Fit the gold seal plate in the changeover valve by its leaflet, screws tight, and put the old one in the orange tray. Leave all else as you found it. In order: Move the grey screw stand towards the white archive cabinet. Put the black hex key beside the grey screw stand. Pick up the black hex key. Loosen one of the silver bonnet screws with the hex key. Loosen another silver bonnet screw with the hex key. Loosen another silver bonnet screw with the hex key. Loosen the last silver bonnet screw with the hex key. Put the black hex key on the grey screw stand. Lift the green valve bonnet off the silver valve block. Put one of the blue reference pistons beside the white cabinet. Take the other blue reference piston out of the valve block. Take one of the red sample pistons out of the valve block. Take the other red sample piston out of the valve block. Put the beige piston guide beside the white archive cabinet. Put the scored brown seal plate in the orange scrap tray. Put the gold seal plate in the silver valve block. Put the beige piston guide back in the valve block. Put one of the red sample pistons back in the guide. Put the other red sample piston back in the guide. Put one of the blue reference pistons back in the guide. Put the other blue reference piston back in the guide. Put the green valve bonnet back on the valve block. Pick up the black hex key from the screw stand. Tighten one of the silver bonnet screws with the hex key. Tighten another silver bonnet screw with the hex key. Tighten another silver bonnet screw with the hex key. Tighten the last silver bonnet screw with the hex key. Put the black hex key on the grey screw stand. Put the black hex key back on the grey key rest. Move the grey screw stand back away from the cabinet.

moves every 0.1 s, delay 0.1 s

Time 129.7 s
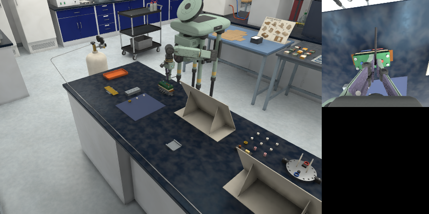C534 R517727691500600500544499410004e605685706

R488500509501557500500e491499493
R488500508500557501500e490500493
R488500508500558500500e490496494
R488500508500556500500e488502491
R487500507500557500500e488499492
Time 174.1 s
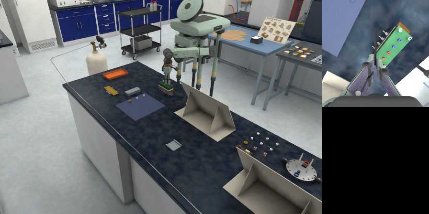C534 R515730677500600500520500598004e600676706

R500494500500502500500
R500495501500526501500
R501499503500547500500
R501501503500556500500
R502500503500558500500
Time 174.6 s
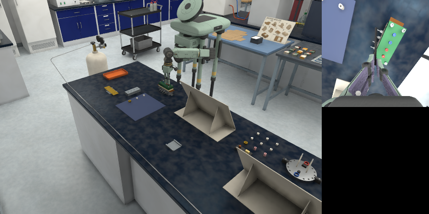C534 R515728677500600500555500583004e600679705

R503500503500558500500e502512497
R503500502500558500500e503508499
R503500501500558500500e503500502
R503500501500558500500e502504500
R504500500500558500500e503499503
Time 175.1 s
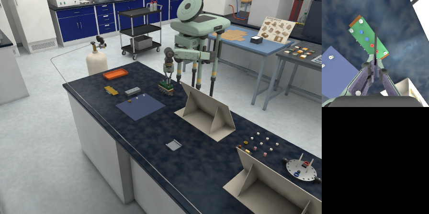C534 R517728678500600500600500492004e601686703

R504500499500558500500e503499503
R504500498500558500500e502497503
R503500497500557500500e501501500
R502500497500558500500e500500500
R501500497500559500500e500497501
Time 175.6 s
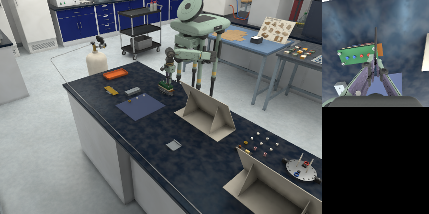C534 R518728678500600500542500409004e603686704

R501500496500559500500e499499500
R500500496500559500500e499499500
R499500496500558500500e498501498
R498500497500558500500e499499499
R497500497500558500500e498500498
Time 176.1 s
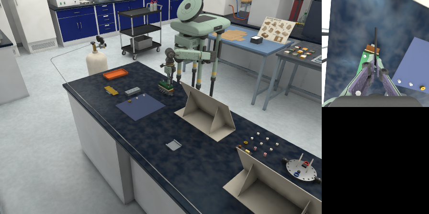C534 R518728676500600500440500420004e602685704

R497500498500558500500e497504496
R496499498500559500500e497501497
R496500499500559500500e497499498
R497500500500557500500e497498499
R497500501500556500500
